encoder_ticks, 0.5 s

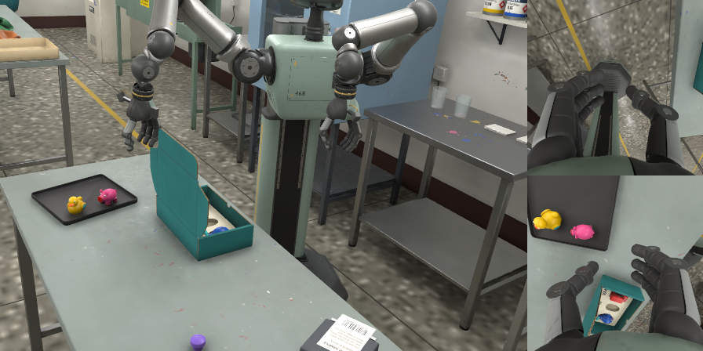R joints 7 134 -29 112 -63 29 -34, 308 -603 183, -9 -10 -99, -74 67 0, 49, tips 0 -34 145, 23 32 147, 0 32 147, -23 32 147. L joints 131 3 -111 93 -70 40 -90, 482 -41 238, 0 0 -100, 0 -100 0, 32, tips 0 25 145, 23 -24 147, 0 -24 147, -23 -24 147. Torso joints 648. Base. Camera 1841 -618 805, -87 23 -42, 22 97 8
2130,3572,1721,3319,1328,2382,1664,49,0,-34,145,23,32,147,0,32,147,-23,32,147,3542,2079,788,3101,1256,2508,1019,32,0,25,145,23,-24,147,0,-24,147,-23,-24,147,648,0,0,2048

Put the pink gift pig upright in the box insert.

1998,3559,1656,3162,1481,2429,1026,48,0,-34,145,23,32,147,0,32,147,-23,32,147,3543,2079,789,3102,1256,2508,1019,31,0,25,145,23,-24,147,0,-24,147,-23,-24,147,648,0,0,2048
